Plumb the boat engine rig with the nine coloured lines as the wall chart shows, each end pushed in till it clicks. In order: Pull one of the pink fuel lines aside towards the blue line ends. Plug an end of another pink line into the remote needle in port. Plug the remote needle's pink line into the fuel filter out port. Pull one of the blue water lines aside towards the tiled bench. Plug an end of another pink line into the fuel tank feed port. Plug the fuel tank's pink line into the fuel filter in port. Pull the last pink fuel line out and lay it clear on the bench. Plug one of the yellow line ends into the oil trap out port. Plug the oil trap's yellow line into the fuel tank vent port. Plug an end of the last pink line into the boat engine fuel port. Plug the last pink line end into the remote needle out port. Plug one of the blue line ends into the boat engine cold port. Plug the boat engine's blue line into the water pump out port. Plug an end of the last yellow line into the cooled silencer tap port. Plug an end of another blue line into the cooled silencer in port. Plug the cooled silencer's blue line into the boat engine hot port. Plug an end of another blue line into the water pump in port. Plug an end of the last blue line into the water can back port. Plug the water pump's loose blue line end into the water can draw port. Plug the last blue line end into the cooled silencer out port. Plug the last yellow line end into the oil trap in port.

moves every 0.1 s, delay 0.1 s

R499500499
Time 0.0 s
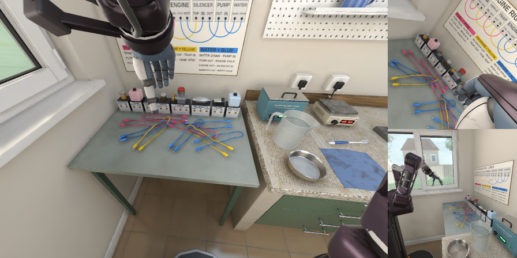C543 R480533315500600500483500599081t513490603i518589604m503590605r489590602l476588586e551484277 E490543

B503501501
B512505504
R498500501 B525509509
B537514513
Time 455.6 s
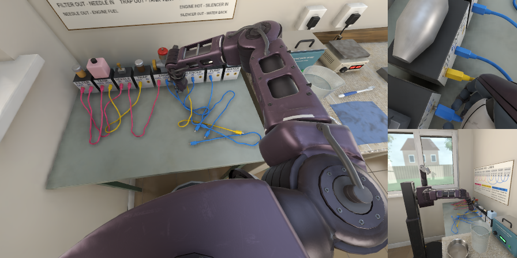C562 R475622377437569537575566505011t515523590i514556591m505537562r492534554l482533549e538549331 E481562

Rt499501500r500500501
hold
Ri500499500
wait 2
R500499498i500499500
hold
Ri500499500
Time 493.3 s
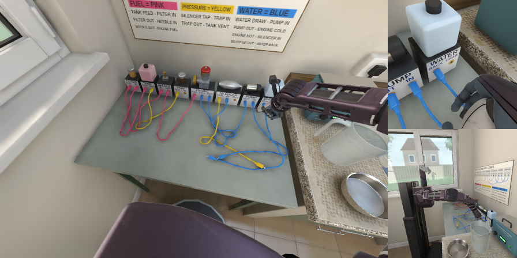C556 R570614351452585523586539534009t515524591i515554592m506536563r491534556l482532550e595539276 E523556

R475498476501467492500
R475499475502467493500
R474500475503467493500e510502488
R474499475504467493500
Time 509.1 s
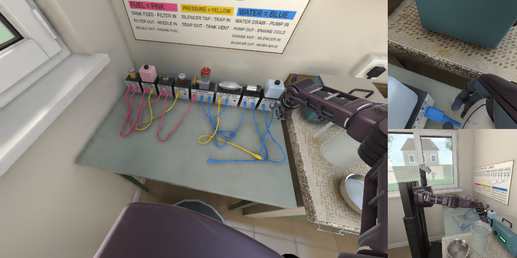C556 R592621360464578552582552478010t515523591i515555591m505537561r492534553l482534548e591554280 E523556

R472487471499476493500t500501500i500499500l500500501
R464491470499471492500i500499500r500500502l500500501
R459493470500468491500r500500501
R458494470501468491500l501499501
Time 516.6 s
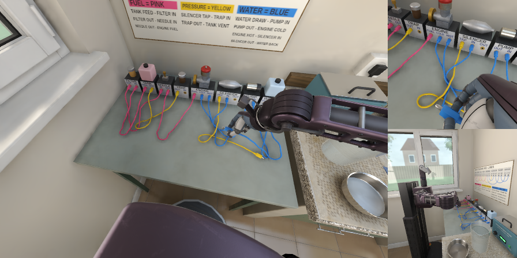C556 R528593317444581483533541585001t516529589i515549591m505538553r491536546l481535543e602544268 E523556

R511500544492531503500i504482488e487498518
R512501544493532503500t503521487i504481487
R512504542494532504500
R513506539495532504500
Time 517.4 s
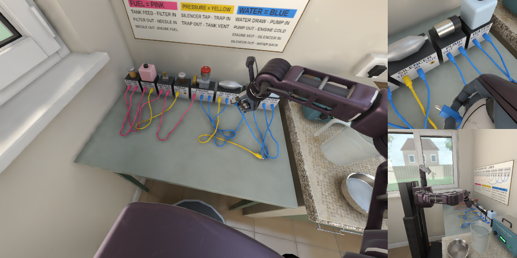C556 R538598348435573522576559528001t515530589i516549591m505538553r491536546l481535543e592547279 E523556

R509532525500524503500
R508533521500521503500
R507532518501518503500
R506531516501516503500
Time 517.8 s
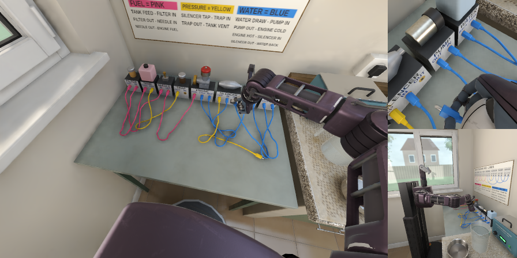C556 R542611359442570542578563502001t515530589i516549591m505538553r491536546l481535543e586555284 E523556

R505531516501515502500
R504529515500515502500
R502518509500510501500
hold
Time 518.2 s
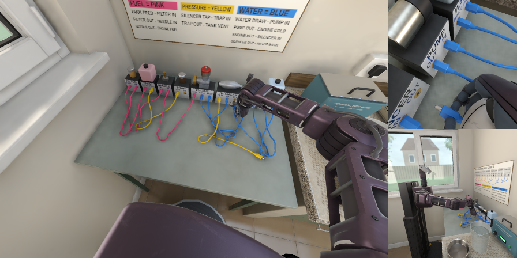C556 R545623366450568554574566486001t515530589i516549591m505538553r491536546l481535543e579564287 E523556

R500500500t503519488
Rt502515492i503484491m500501499r500501500l500500499
Rt501510495i502488494
R499500502501500500500t501510496i502489495m500500499
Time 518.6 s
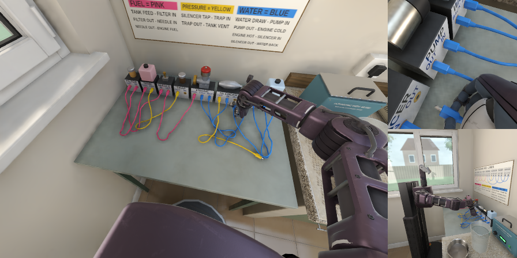C556 R546624366450568554574566486002t515529590i515549591m505538552r492537546l481535542e579564288 E523556

R500501508502502500500l501500500
R501502513502503499500
R502501514
R501500511t503512494i499489494m500500501l500500501
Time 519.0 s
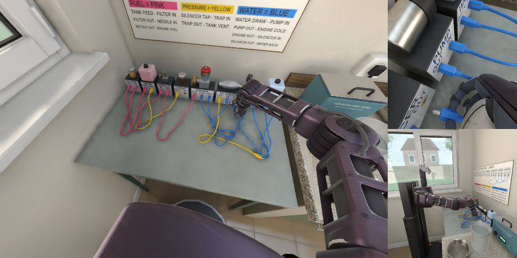C556 R546624371452567557574565485002t513529590i519548592m505538552r492537546l482535542e576565289 E523556

R501500506501500500500
Rt503513493i499488493
Rt503512494i499490494
R499499499
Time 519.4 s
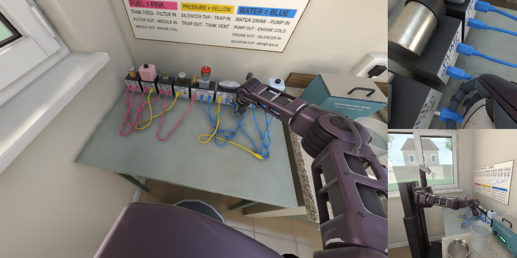C556 R547625372452567557574566486002t512529590i518548592m505538553r492537547l481535543e575565290 E523556

Rt504514493i500487493r500499500
R500499500495506501500t503511494i499490494
R501499500489514502500t503512494i500489494
R501499501489513502500t504515492i503486492
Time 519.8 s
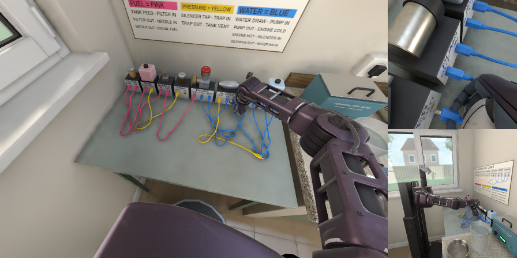C556 R547625372456570556572565475002t512528590i515548592m505538553r492536547l481535543e571564292 E523556

R500499502494507501500t503512494i502489494
R500498503
R501496503499501500500
R500496503t504514493i499488492
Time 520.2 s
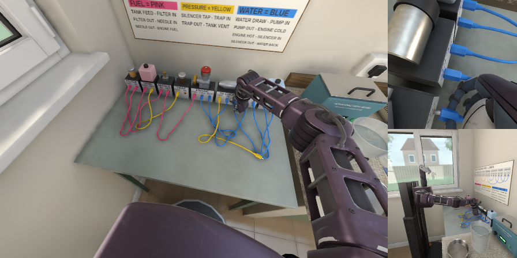C556 R548624373459573555569564467001t513529590i520548592m505538553r492536547l481535543e567564294 E523556

Rt504516491i498486491
R499497501501500500500t504518490i500484489
Rt505520488i503482487
Rt506522486i504480485
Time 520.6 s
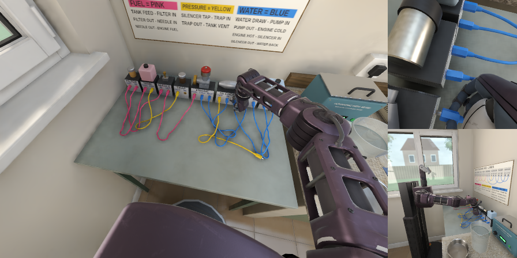C556 R548624374459573555569564466001t512529590i516548592m505538553r492536547l481535543e566564294 E523556

R500499501500500500500t506523485i504479484
R500498503499501500500
R501498504499502500500i505479484
R501497506499502500500
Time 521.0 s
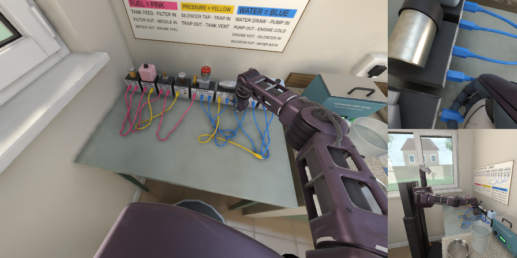C556 R548624374459573554568564465001t511530590i516548592m505538553r492536547l481535543e566564294 E523556

R501497507499502500500
R500498508
R501498506501502499500
R500498504505504497500
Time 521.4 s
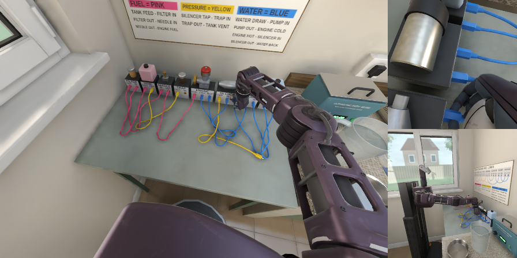C556 R548624376460574554567564462000t509531590i515549592m505538553r492536547l481535543e561564296 E523556

R500499503508506496500
R500499503510508495500
R500499503509507496500
R500499503505504497500
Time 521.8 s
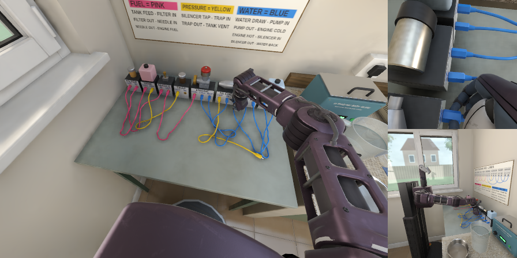C556 R549624377469570564567564463000t509531590i515549592m505538553r492536547l481535543e564564295 E523556

hold
hold
R499499501t509521486
R499499500501500500500t507513492i503486490m500499503r500499503l501499502
